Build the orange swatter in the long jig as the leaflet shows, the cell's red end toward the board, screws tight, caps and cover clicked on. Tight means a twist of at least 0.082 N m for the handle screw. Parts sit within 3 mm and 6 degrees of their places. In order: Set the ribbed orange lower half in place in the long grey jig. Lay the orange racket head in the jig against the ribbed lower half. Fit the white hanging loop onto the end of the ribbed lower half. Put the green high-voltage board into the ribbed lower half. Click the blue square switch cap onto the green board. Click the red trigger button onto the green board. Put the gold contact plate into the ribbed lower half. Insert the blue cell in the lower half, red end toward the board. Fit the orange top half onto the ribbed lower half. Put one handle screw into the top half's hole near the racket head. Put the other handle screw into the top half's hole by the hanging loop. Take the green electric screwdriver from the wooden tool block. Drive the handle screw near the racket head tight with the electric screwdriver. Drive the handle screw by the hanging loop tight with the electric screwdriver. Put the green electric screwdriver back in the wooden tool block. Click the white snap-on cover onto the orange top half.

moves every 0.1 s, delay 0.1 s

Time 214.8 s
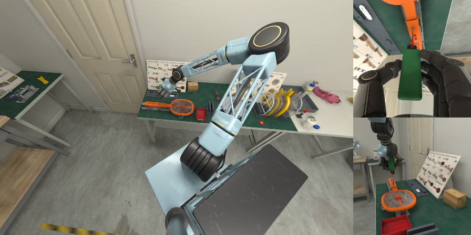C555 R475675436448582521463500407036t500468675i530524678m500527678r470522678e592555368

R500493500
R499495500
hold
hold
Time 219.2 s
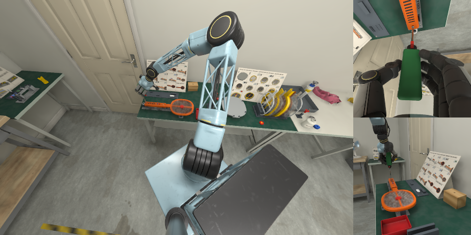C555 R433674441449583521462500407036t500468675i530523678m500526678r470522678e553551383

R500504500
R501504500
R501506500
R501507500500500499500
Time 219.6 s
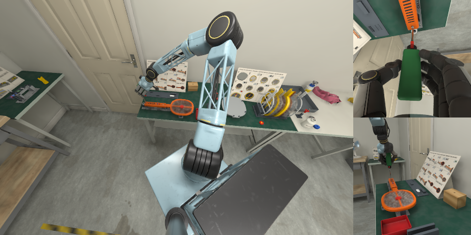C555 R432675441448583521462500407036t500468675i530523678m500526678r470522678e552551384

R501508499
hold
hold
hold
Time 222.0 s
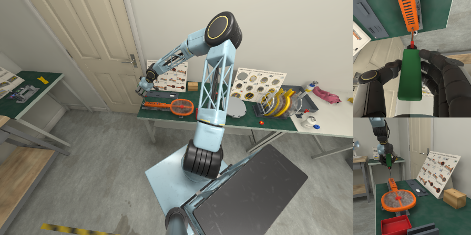C555 R433676441449583521462501407036t500468675i530523678m500527678r470522678e551551384

R500504500
hold
hold
R499504500
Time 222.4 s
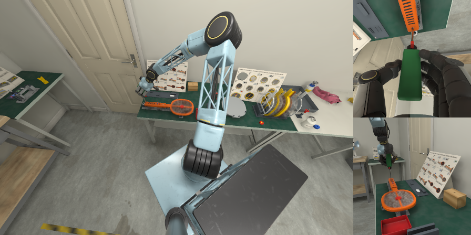C555 R433677441449583521462501407036t500468675i530523678m500527678r470522678e551551384

hold
R500504500
hold
R500504500
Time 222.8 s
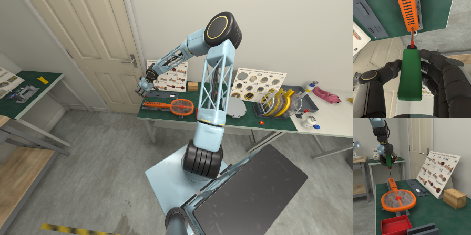C555 R432677441449583521462501407036t500468675i530523678m500527678r470522678e551551384

hold
hold
R500505500
hold
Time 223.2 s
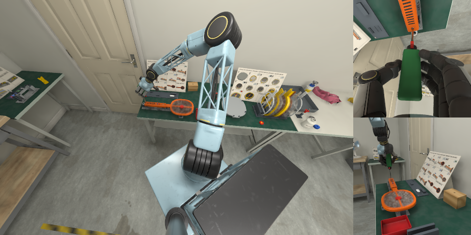C555 R432677441449583521463501407036t500468675i530523678m500526678r470522678e551552384

hold
Ri500484495
hold
hold
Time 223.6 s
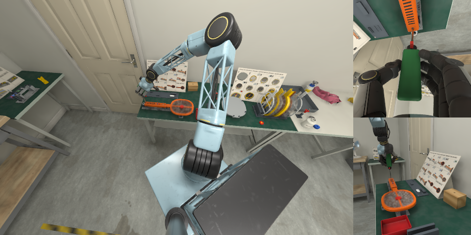C555 R432677441449583521464501407036t500467675i530523678m500526678r470522678e551552385

hold
R500506500
hold
hold
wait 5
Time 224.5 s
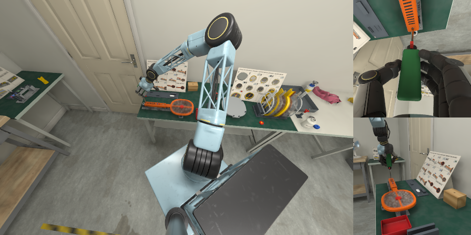C555 R432677441449583521464501407036t500467675i530523678m500526678r470522678e551552385

hold
hold
hold
R500507500
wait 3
R500506500
R500504500
R500502500
R500501500499499500500
R500500501499496500500
R500500501500494501500
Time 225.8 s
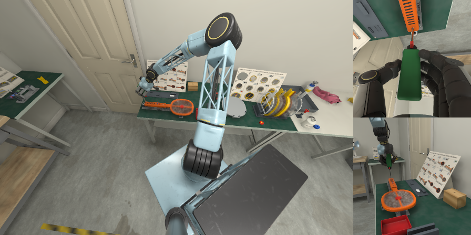C555 R433677441449584520465501406036t500467675i530523678m500526678r470522678e553553385

R500500501500493501500
R500498500
R500495501
R499492500
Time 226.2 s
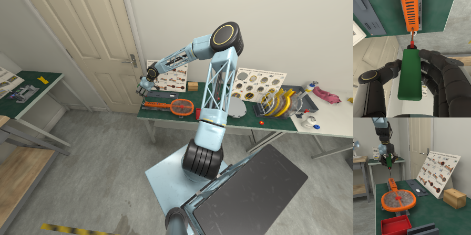C555 R433677441447584515473500404036t500468675i530523678m500526678r470522678e559560388

R500491499
R501492500
R500493500
R500495500
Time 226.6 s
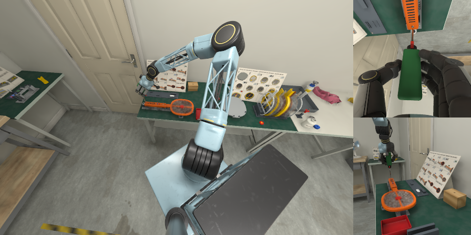C555 R433674441447583515472500404036t500468675i530523678m500527678r470522678e560559387

hold
hold
hold
R514496507499504499500
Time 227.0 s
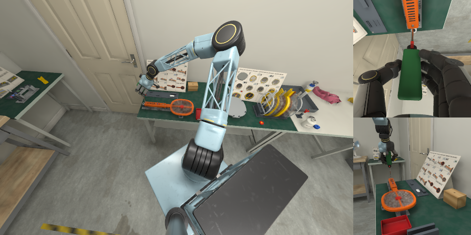C555 R433673441447583515472500404036t500468675i530523678m500527678r470522678e560559387

R528494515498508497500
R541493522498512497500
R544495524498513497500
R546496526498514497500
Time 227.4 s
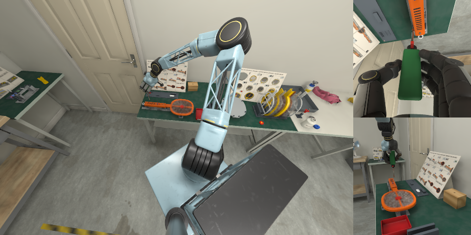C555 R442671446451585519463499407036t500468675i530523678m500527678r470522678e563556384

R547497525498515497500
R547497525498515497500e508488487
R546497525499515497500e507490488
R547496526499515497500e505490489
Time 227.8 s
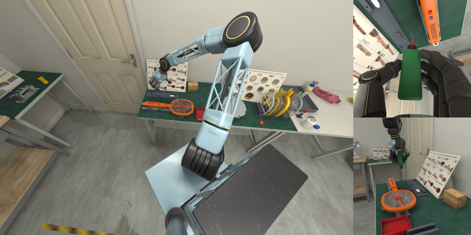C555 R464670458460588526443498418036t500468675i530523678m500527678r470522678e568550378

R546496525499515497500
R546496525500515498500
R547497526501515499500
R547497525501515499500
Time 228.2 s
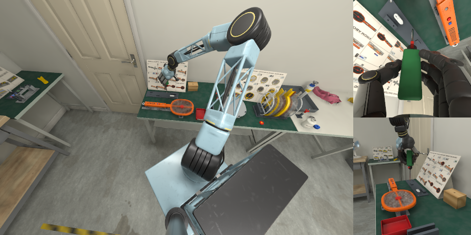C555 R484669469468589533426499432036t500468675i530523678m500527678r470522678e570546374

R546496525501515498500
R546496525501515499500
R546496525501515499500
R547497525502515499500e501497497
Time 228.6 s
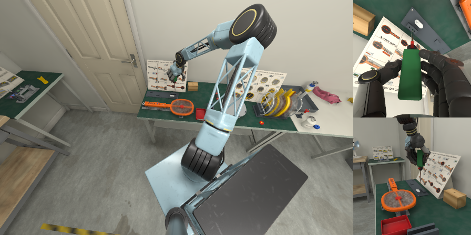C555 R503668479477589540414500449036t500468675i530523678m500527678r470522678e571544371

R546496526503515500500e500498498
R546497525503515500500
R547496525503515500500
R546496525503514500500
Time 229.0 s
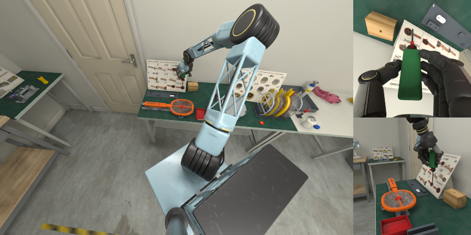C555 R522667490486588546405501469036t500468675i530524678m500527678r470522678e571543370

R546496525504514501500
R546497525504515501500
R543498523504514501500
R532503517503510500500
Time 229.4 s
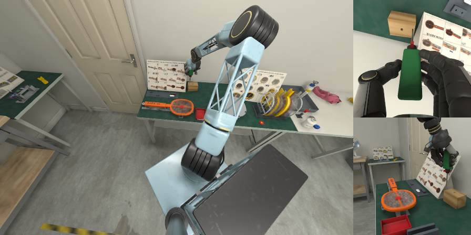C555 R542666501495585552401500489036t500468675i530524678m500527678r470522678e571544371

R521508511503506500500
R509507505502503500500
hold
hold
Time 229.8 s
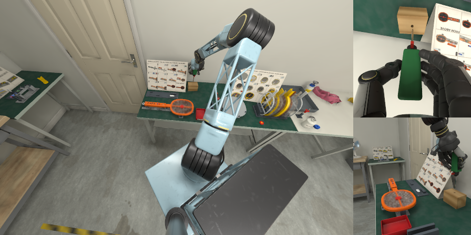C555 R550668505498584555400500497036t500468675i530524678m500527678r470522678e570546373

hold
hold
R500507500499501500500
R501515500e501508508
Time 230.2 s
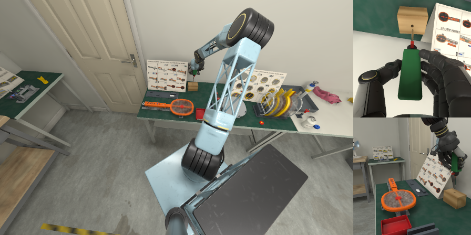C555 R550669505499584555400500497036t500468675i530524678m500527678r470522678e569546373

R501520500
R501520500
R500522499
R499527500
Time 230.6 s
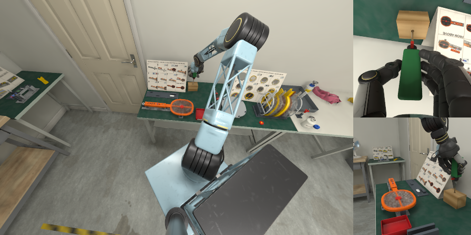C555 R550677505499584554400500498036t500468675i530524678m500527678r470522678e569550377

R500528500
R500524499
R500514499
hold
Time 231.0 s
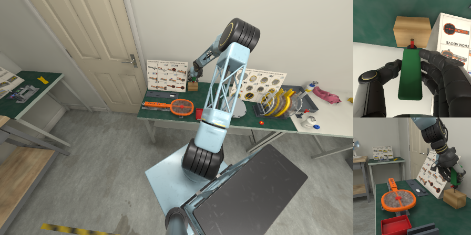C555 R550688505499584554400500498036t500468675i530524678m500527678r470522678e566554382

hold
R500500499t500524492i500487495m500487496r500489496
Rt500508498i500496499m500495499r500496499
Rt500499500i500501500m500501500r500501500
R500500500
Ri500501500r500501500
Rt500499500i500501500m500501500
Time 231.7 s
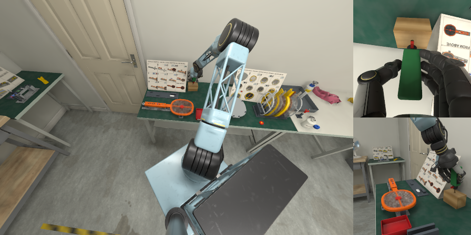C555 R550689505499584554400500498040t500466675i530525678m500529678r470524678e565554382

Rt500497500i500503500m500503500r500503500
Rt500493500i500509500m500508500r500509500
Rt500489500i500517499m500510499r500518499
Rt500492501i500512500m500508500r500514500
Rt500496501i500506500m500504500r500507500
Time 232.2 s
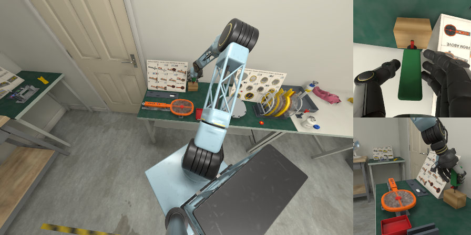C555 R550689505499584554400500498056t500458675i530537678m500537678r470536678e565555382

Rt500501500
Ri500499500
Rt500502500
hold
Rt500501500
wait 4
R500498499
R500489493
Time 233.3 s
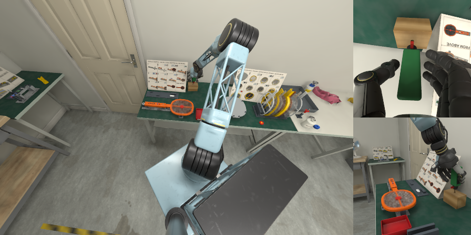C555 R550689505499584554400500498058t500458676i530539678m500539678r470540678e565554382

R500479487
R500473482
R500473482
R500475483
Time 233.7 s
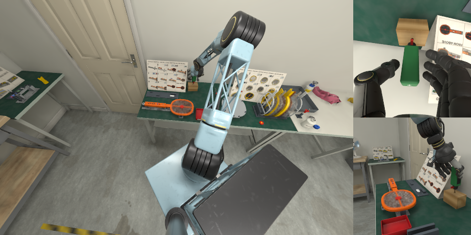C555 R550680500499584555400500498058t500458676i530539678m500539678r470540678e565548377

R500478486
R500487491
hold
hold
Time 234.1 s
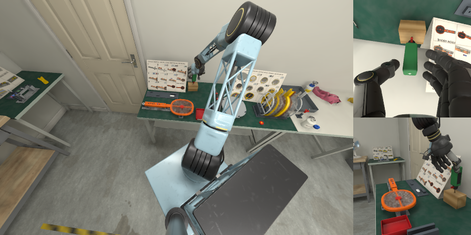C555 R550673495499584555400500498058t500458676i530539678m500539678r470540678e566541370

hold
hold
Ri500501500
Rt500493503i500512502m500508502r500513503
Rt500476505i500536502m500524504r500535503
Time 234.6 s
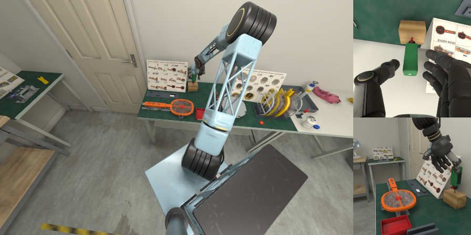C555 R550673495499584554400500498059t500458676i530540678m500540678r470540678e566541370

Rt500461502i500564491m500536502r500557494
Rt500458497i500569477m500537498r500565479
Rt500472496i500546478m500528496r500547478
Ri500520487r500521487
